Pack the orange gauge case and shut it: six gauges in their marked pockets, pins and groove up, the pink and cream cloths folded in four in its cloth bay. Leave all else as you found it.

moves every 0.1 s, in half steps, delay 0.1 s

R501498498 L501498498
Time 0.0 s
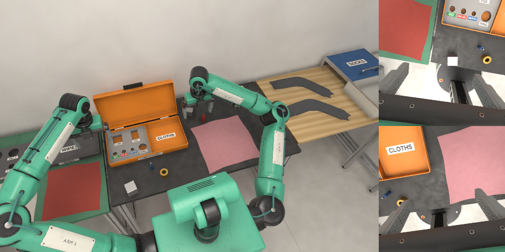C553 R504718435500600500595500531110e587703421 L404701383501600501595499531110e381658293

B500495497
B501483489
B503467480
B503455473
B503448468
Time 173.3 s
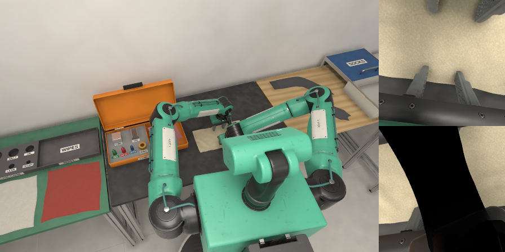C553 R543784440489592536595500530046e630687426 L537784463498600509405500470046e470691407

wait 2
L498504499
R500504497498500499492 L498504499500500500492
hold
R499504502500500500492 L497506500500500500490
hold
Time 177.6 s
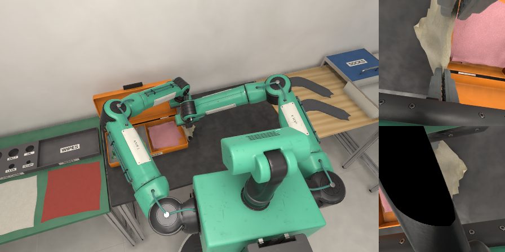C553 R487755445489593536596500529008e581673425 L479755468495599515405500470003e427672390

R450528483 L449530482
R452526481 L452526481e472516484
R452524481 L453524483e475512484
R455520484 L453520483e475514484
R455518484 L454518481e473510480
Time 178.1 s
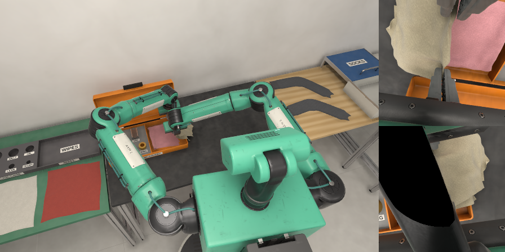C553 R473763441489593535596500529008e566680422 L465763464495599515405500470003e418675384

R455518484 L456518482
R455516484 L455516484
R456516482 L455516484
R454514481 L455514484
R456514485 L456514482
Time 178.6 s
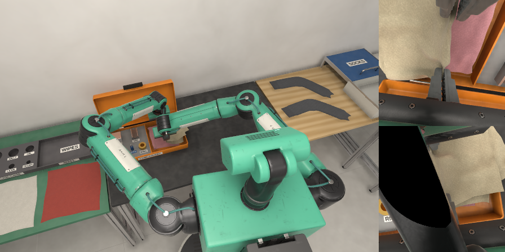C553 R459768437489593536596500529008e554686416 L452768459495599515405500470003e410678377

R462518487 L464518485e485510486
R471520489 L471520489e490508490
R479522492 L477522491
R483522492 L482522491
R492512494 L491512496
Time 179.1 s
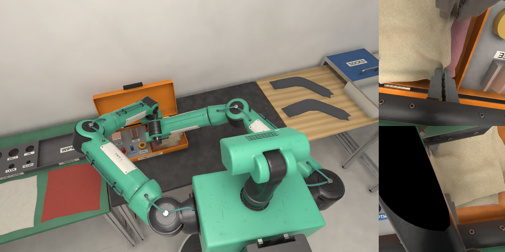C553 R451774434489593536596500529008e545692411 L444774457495599515405500470003e406680374

R500502497
hold
hold
L501498498
hold
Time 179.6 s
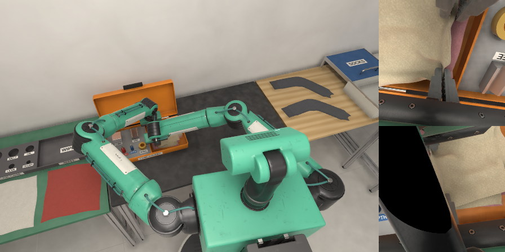C553 R451775434489593536596500530008e545692411 L443775457495599515405500470003e406681374

L504498498
R504498498
hold
hold
hold
R514478501 L513478502
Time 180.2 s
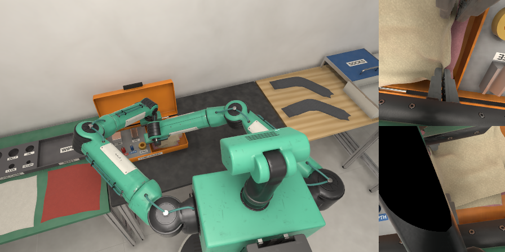C553 R451775434489593536596500530008e545692411 L444775457495599515405500470003e406681374

R525458506 L525460506
R533450509 L534450508
R534450508 L534450508e516476512
R532452507 L533448509
R533452509 L532450507
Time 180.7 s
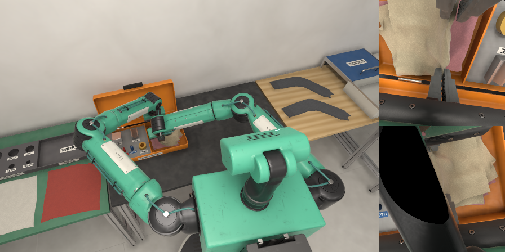C553 R458763437489593536596500530008e554683416 L451763459495599515405500470003e409675376

R536452509 L537450507
R540454507 L540450507
R542456507503500500500 L542450507
R546456509504500501500 L546450509e527474517
R547458507504500501500 L547450507
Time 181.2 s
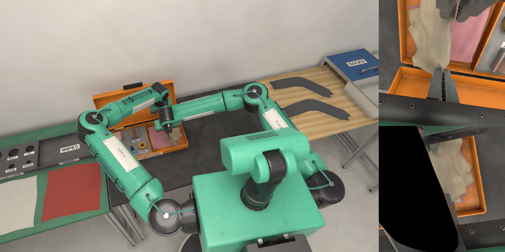C553 R469751439488592537595500530008e565673420 L462750462495599515405500470003e414668379

R548458509 L550450507
R551462508503500500500 L550452507
R551466508504500501500 L551456508
R553474509506500502500 L554460508
R554480511508500503500 L555468506e538486523
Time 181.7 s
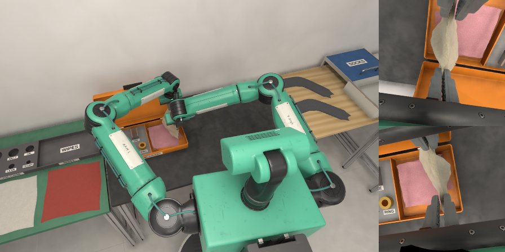C553 R482741442487590541595500530008e579665423 L475738464495599515405500470003e422663384

R554488511508500503500 L557474507e541486523
R555492513510500503500 L557476507e542488524
R555498513510500503500 L557478507
R556500512510500503500 L557482507
R556500512510500503500 L557486507
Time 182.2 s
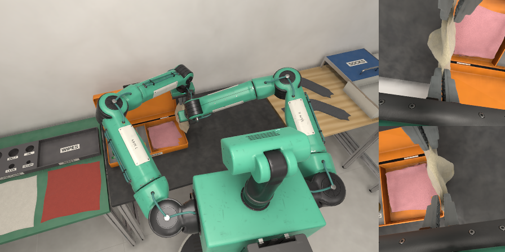C553 R497740446485586549595500530008e593662425 L491732466495599515405500470003e432660390

R555500513510502503500 L557484507
R550500513510502503500 L552482507e543496519
R543498509508500503500e538494499 L544486505e538494516
R525498503504500501500 L525490503
hold
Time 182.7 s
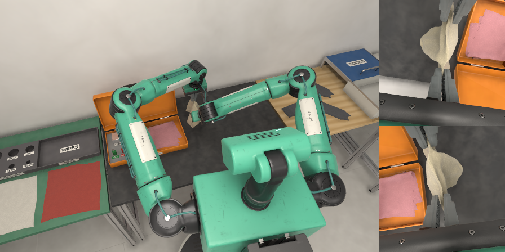C553 R509740449483581556596500530008e604660425 L503729468495599515405500470003e442658394

hold
hold
R501498498
L502498497
hold
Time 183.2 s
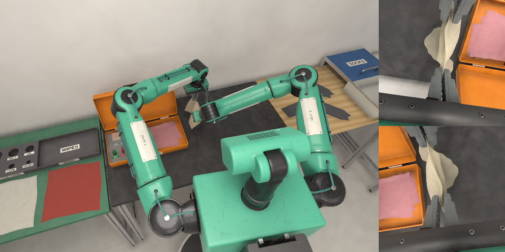C553 R509740449483581556596500529008e604660425 L503729469495599515405500470003e441658394

L502498497
hold
hold
hold
hold
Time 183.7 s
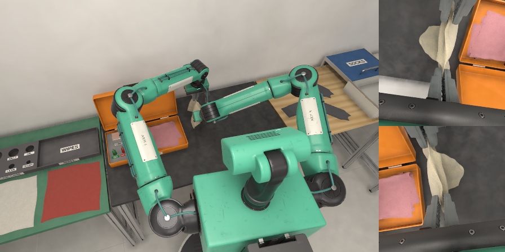C553 R509740449483581556596500529008e604660425 L503729469495599515405500470003e442658394

hold
hold
hold
hold
hold
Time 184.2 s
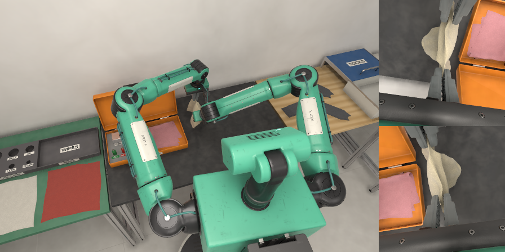C553 R509740449483581556596500529008e604660425 L503729468495599515405500470003e442658394

R502496504509498504500 L504488498
R503494512520498507500 L508478499
R506492515524500508500 L510474500
R506492515524500508500 L510474500
R505492516524500508500 L510476500
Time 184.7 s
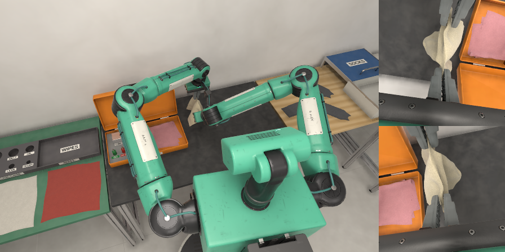C553 R509739453478570568595500530008e605660425 L504724469495599515405500470003e443657394

R505494516524500508500 L510476500
R504494515522500507500 L509478502
R504494515522500507500 L509478502
R504492515524500508500 L508480499
R504492515522500507500 L508480499e512492501
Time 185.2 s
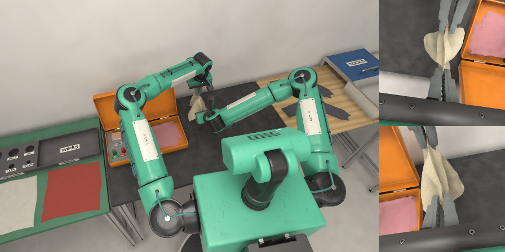C553 R510738458474552581595500530008e605664426 L507719470495599515405500470003e445655394

R504496508514500505500
hold
L501498498
hold
hold
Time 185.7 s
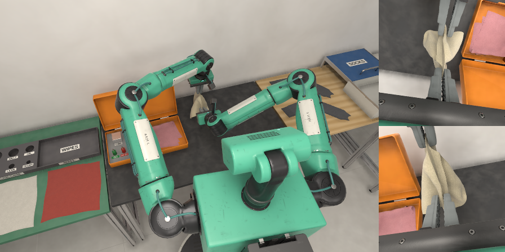C553 R511737459473547584595500530008e605665426 L508717470495599515405500470003e446654394

hold
L500496497
L498496499
R498498499
L500498497
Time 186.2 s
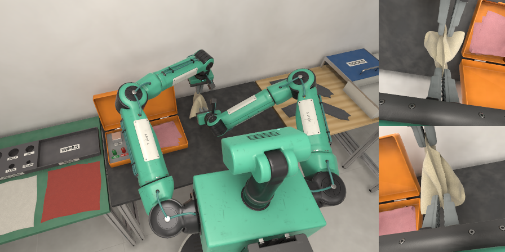C553 R511737459473547584595500530008e605665426 L507717470495599515405500470003e446654394

hold
hold
hold
hold
hold
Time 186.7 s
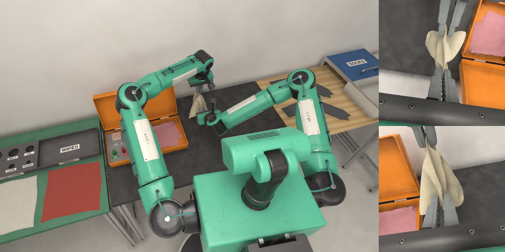C553 R511737459473547584595500530008e605665426 L507717470495599515405500470003e446654394

hold
hold
hold
hold
hold
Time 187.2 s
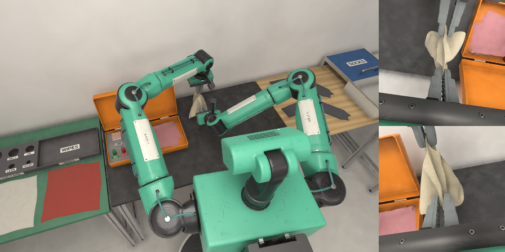C553 R511737459473547584595500530008e605665426 L507717470495599515405500470003e446654394

hold
hold
hold
hold
hold
R501498498500500500540
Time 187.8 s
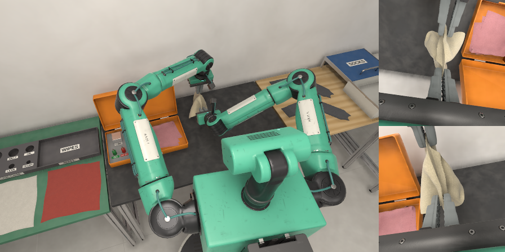C553 R511737459473547584595500530008e605665426 L507717470495599515405500470003e446654394

R501498498500500500540
R500498497500500500531
hold
R501498496
R506492482
